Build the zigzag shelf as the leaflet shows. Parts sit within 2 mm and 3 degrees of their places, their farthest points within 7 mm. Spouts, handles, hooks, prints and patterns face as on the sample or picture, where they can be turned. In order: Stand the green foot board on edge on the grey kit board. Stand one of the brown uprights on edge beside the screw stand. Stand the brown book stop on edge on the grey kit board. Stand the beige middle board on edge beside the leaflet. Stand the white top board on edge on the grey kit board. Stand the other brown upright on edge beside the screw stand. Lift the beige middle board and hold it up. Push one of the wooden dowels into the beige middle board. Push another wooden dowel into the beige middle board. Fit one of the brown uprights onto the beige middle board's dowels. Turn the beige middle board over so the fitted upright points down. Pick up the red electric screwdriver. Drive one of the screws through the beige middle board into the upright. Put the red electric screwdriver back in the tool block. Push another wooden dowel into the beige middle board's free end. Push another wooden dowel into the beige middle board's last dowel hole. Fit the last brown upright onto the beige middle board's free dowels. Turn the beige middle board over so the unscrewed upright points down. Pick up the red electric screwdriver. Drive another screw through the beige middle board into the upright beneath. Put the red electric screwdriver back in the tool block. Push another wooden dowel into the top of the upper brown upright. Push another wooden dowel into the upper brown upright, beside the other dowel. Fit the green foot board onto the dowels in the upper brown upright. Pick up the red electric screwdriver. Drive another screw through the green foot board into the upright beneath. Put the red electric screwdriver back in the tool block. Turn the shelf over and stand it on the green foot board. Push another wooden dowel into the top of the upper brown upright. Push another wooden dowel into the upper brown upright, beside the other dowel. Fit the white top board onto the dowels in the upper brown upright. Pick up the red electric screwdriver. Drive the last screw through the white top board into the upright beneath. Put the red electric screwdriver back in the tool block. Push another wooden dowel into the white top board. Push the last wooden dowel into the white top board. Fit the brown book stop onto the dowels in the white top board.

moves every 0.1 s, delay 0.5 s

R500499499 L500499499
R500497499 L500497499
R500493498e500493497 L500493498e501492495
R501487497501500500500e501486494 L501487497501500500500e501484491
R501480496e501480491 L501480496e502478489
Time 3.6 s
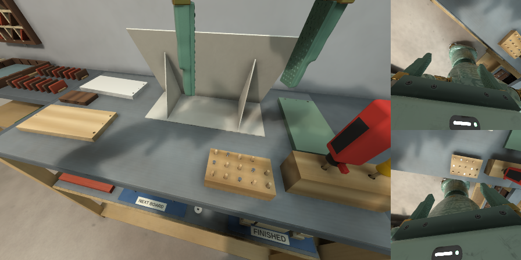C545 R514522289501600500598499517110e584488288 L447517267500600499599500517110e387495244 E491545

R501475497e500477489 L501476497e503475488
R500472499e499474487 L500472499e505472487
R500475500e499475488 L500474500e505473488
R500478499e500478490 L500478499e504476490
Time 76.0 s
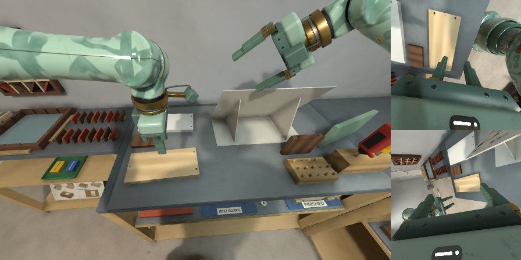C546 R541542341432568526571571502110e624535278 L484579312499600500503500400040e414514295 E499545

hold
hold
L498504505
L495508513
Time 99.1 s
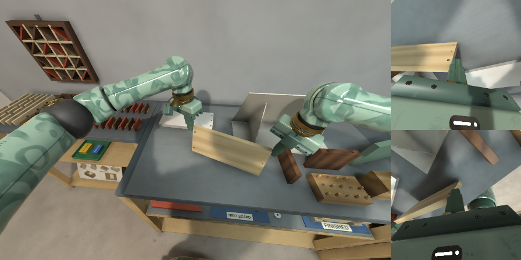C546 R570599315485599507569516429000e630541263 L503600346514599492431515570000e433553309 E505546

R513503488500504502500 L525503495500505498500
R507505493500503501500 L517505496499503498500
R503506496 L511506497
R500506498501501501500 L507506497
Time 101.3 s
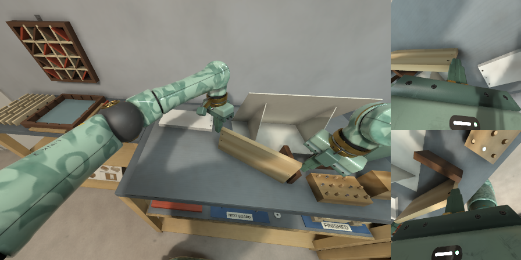C546 R587603308486599509558516420000e638542245 L525604348513599491441515580000e461553308 E505546

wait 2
R498501501 L502502498
R499501500 L501502499
R501501499 L499502500
R502500497 L497501501
R504497496 L495497502
R506492495 L492490505
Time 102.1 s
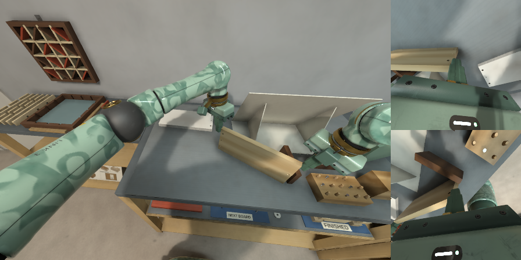C546 R587603309486599510558516420000e638542245 L525604348513599491442515580000e461553308 E505546

R506486494 L489487508501499499500
R506484494 L485487511502497499500
R505486496 L478491517506494499500e476495506
R503491497 L471497524509492498527e468499506
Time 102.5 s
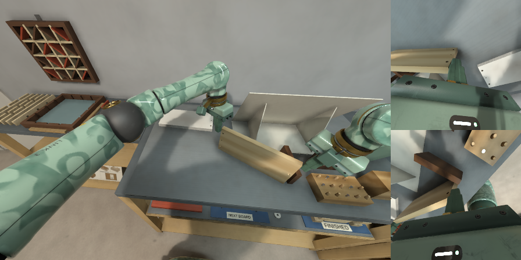C546 R588603307486598510558516420000e638542242 L524604349514599490442516580000e460553307 E505546

R501495499 L465504531511489497500
L461509534513487496540
L459511536514487496540
L459511535514487495540
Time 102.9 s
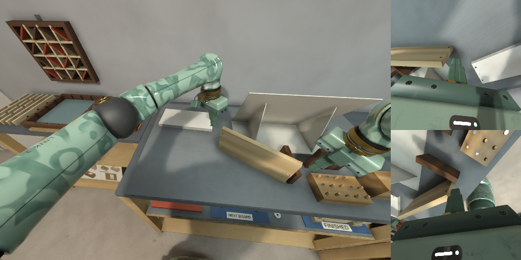C546 R591597306486598510558517420000e639541239 L518599354515599495438513578000e454551309 E505546

L459510536514487494533
L459510536514487494500
L459510535514487493500
L459510534514487493500
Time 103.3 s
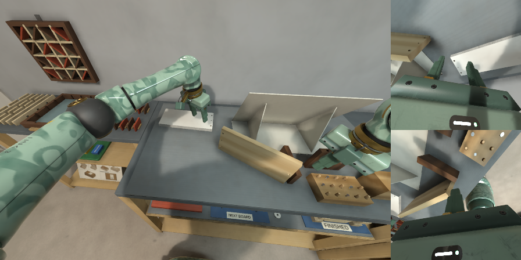C546 R591596305486598510558517420000e639540239 L502602368519597516426503567067e438555309 E505546

L462508532513489493500
L466507529512491493500
L475505521509493495500
L484503513505495496500
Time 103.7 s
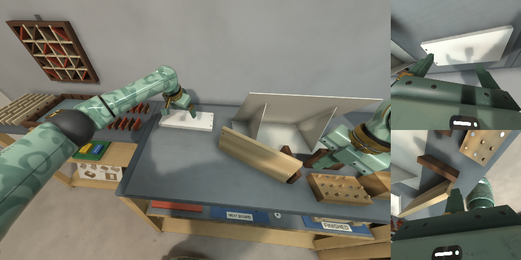C546 R591596305486598510558517420000e639540239 L484607383522590539415498552100e425561306 E505546

L493501507503497498500
L498500502
hold
hold
